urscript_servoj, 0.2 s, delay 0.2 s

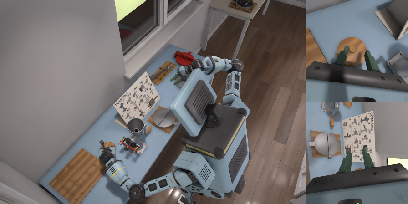R joints 146 70 -96 124 -80 59 -53, 476 -226 404, 57 48 -67, 69 17 71, 30. L joints 71 48 -45 73 -96 54 -34, 661 344 84, 53 -45 -72, -65 -76 -1, 46. Torso joints 442. Base. Camera -39 710 1561, 36 -48 -80, -81 -59 -1
servoj([2.5511, 1.2247, -1.6724, 2.1607, -1.3914, 1.0227, -0.9281]) # right
rq_move(186) # right
servoj([1.2365, 0.8380, -0.7823, 1.2782, -1.6733, 0.9376, -0.5968]) # left
rq_move(148) # left
set_torso([0.442])
set_base([0.000, 0.000, 0.0000])

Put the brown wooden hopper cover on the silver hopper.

servoj([2.5486, 1.2230, -1.6735, 2.1607, -1.3944, 1.0198, -0.9263]) # right
servoj([1.2262, 0.7988, -0.7815, 1.1916, -1.6554, 0.9148, -0.6743]) # left
set_base([0.000, 0.000, 0.0002])
